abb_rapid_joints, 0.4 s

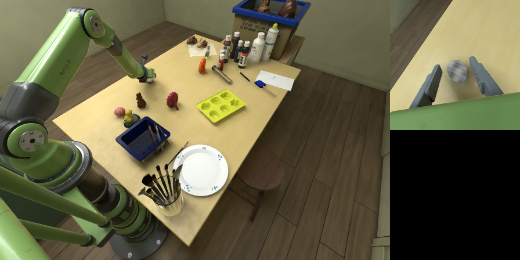R joints -21 66 88 -20 -30 -157, 568 270 44, 61 46 -65, 60 -80 0, 62. Camera 60 -435 619, 49 36 -79, 60 -80 0
MoveAbsJ [-21.1,66.3,88.3,-20.2,-30.1,-157.2], vmax, fine, tool0;
g_MoveTo 62.1;

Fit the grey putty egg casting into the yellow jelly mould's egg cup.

MoveAbsJ [-21.4,68.5,86.5,-18.4,-30.3,-158.3], vmax, fine, tool0;
